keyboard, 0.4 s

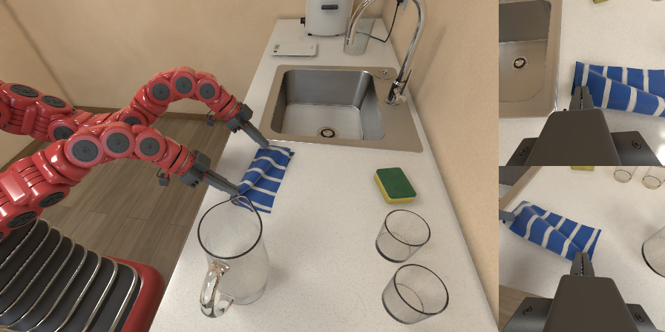R -84 519 411, 69 72 -2, -4 0 -100, 1. L 5 518 581, 61 79 -11, -18 0 -98, 2. Camera 1418, -6 72 69, 100 8 0

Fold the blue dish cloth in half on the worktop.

R> a14 f7 w6 x1 L> a13 f7 w6 x2
